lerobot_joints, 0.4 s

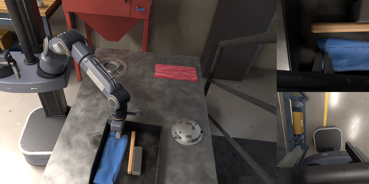R joints -42 30 8 82 -17 84 54, 373 59 245, 0 0 -100, 0 -100 0, 110. L joints 19 49 -35 56 17 64 32, 533 549 26, 10 -2 -99, 97 -22 10, 3. Torso joints 519. Camera 1137 570 903, -71 7 -70, 5 100 4
{"right_j1.pos": -42.2, "right_j2.pos": 30.5, "right_j3.pos": 7.9, "right_j4.pos": 82.0, "right_j5.pos": -17.0, "right_j6.pos": 83.7, "right_j7.pos": 53.7, "right_grip.pos": 100, "left_j1.pos": 18.7, "left_j2.pos": 48.8, "left_j3.pos": -35.0, "left_j4.pos": 56.3, "left_j5.pos": 16.8, "left_j6.pos": 64.0, "left_j7.pos": 31.6, "left_grip.pos": 3, "t1.pos": 518.9}

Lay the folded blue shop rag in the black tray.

{"right_j1.pos": -42.2, "right_j2.pos": 30.5, "right_j3.pos": 7.9, "right_j4.pos": 82.0, "right_j5.pos": -17.0, "right_j6.pos": 83.7, "right_j7.pos": 53.7, "right_grip.pos": 100, "left_j1.pos": 18.7, "left_j2.pos": 48.8, "left_j3.pos": -35.0, "left_j4.pos": 56.2, "left_j5.pos": 16.8, "left_j6.pos": 64.0, "left_j7.pos": 31.6, "left_grip.pos": 32, "t1.pos": 518.9}
